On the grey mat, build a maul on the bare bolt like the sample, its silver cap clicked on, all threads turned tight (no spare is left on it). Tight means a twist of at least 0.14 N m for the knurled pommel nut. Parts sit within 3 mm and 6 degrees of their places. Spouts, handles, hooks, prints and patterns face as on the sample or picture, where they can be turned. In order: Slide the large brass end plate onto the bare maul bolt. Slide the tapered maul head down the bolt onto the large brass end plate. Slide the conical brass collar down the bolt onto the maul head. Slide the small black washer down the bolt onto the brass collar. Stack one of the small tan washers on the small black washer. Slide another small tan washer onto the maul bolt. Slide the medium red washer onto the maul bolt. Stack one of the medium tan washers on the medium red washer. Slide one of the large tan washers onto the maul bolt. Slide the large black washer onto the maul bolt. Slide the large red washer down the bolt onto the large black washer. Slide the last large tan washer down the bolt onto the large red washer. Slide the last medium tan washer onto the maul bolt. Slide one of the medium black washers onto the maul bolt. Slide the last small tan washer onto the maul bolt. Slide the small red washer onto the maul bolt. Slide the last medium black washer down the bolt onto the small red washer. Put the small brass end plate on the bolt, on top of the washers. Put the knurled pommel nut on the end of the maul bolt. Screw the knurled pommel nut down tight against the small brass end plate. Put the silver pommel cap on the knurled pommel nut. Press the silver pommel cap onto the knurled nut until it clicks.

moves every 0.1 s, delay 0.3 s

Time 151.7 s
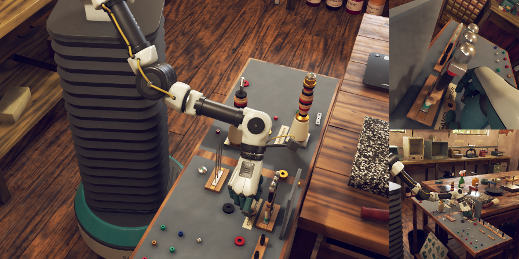C542 R541750450516598492457500410021t517521607i517572608m506544574r490540566l478539560e475696519

hold
hold
hold
R498497501
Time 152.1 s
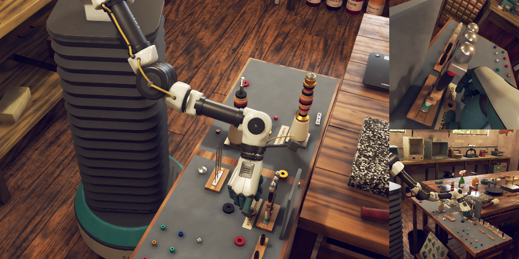C542 R541750450516598492456500410021t517521607i517572608m506544574r490540566l478539560e475696519

hold
R498497500
hold
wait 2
R499506501
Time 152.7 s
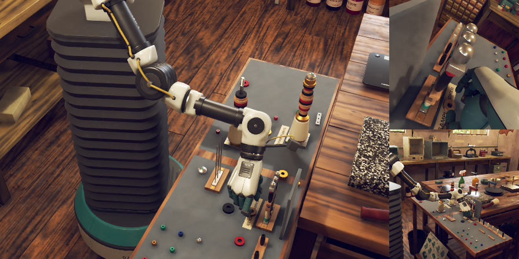C542 R541749450516598492456500410021t517521607i517572608m506544574r490540566l478539560e475696519

R499513502
R499515502
R499511502
R499507502
R499503501t500505500i500495500
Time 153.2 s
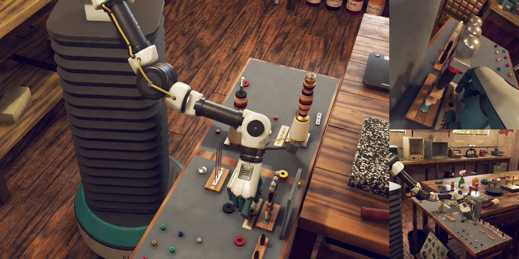C542 R541752450516598492456500410021t517521607i517572608m506544574r490540566l478539560e475696519

R499501501
Ri500495500
Ri500495500
Rt500502500i500495500
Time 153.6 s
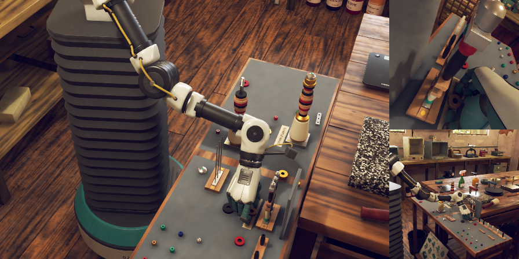C542 R541756450516598492456500410021t517522607i517572608m506544574r490540566l478539560e476696520

Rt501502500i501495500
Rt500501500i500499500
Rt500501499i500498499m500500499r500500499l501500499
R499495501t500504499i501497498m500500497r500500497l501500497
